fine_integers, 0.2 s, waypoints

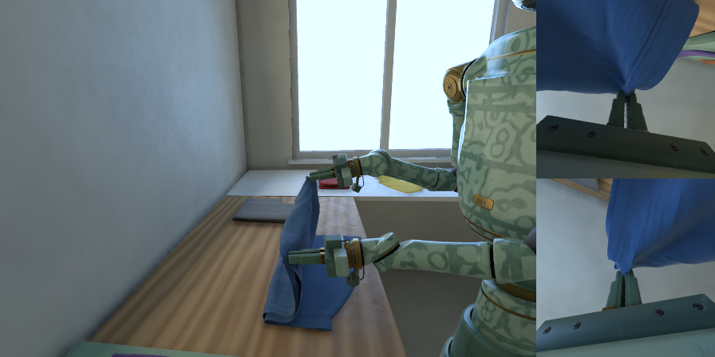R 466 -353 1034, 95 -23 -21, 9 85 -51, 3. L 588 -13 929, 97 -21 -10, 21 98 0, 6. Base. Camera 676 620 1298, -5 -96 -26, -100 7 -5
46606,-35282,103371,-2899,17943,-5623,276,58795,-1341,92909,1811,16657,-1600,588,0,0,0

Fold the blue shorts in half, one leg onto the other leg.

48743,-35834,105234,-2649,18572,-5198,0,60100,-1655,94370,1967,17884,-1503,440,6,25,0
